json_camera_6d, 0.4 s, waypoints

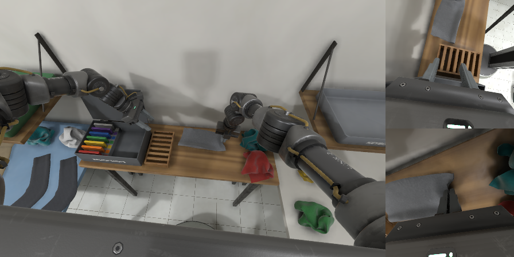R 163 59 889, -7 56 82, 98 21 -6, 3. L -201 -24 778, 57 52 63, -10 81 -57, 50. Base. Head 6 54. Camera 779, 0 -58 -81
{"right": {"position": [0.163, 0.059, 0.889], "rotation": [0.206, -0.799, 0.565, 0.976, 0.211, -0.057], "gripper": 0.003}, "left": {"position": [-0.201, -0.024, 0.778], "rotation": [0.813, -0.266, -0.518, -0.100, 0.813, -0.574], "gripper": 0.050}, "base": [0.000, 0.000, 0.000], "head": [0.100, 0.951]}

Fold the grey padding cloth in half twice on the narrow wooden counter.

{"right": {"position": [0.161, 0.052, 0.879], "rotation": [0.206, -0.802, 0.561, 0.976, 0.211, -0.058], "gripper": 0.000}, "left": {"position": [-0.201, -0.024, 0.778], "rotation": [0.813, -0.266, -0.518, -0.100, 0.813, -0.574], "gripper": 0.050}, "base": [0.000, 0.000, 0.000], "head": [0.100, 0.951]}
